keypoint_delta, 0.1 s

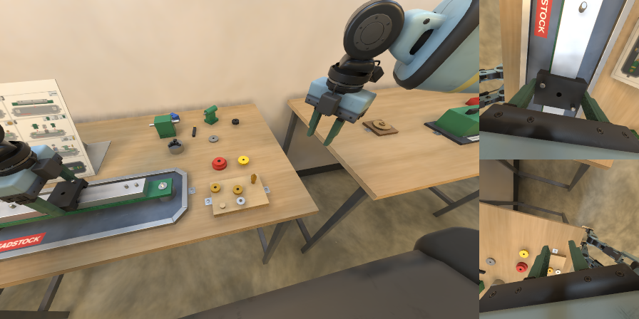R 200 251 322, -1 100 0, 64 1 -77, 37. L -436 356 215, 1 100 2, -22 -2 97, 80. Base. Head -13 46. Camera 441, 0 72 69, 100 0 0

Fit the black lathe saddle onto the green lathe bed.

R500500500 L502502501502501489498499508 B500500500
